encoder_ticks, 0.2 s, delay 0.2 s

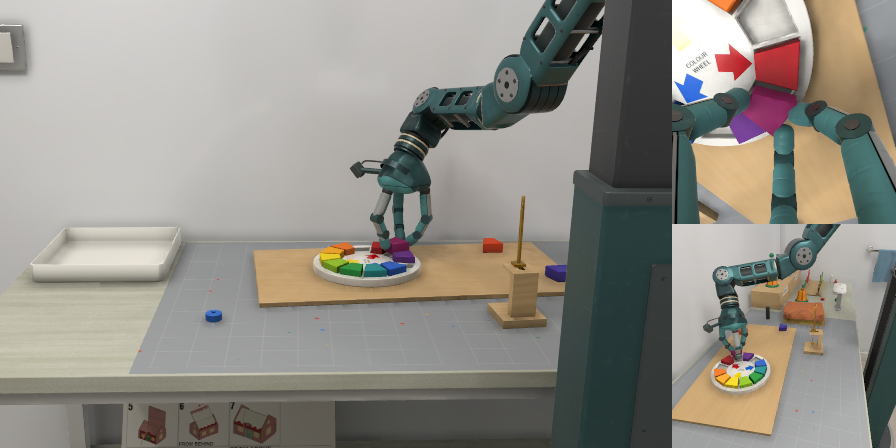R joints -26 30 51 39 -90 77, 448 254 55, 0 0 -100, 59 -81 0, 28, tips 0 -40 154, 11 7 153, -11 7 153. Torso joints 762. Base. Camera -1004 432 497, 96 -4 -28, -3 -100 1
1756,2393,2631,2495,1020,2922,28,0,-40,154,11,7,153,-11,7,153,762,0,0,2048

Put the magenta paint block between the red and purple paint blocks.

1756,2401,2584,2496,1050,2890,13,0,-28,151,9,5,152,-10,6,153,762,0,0,2048
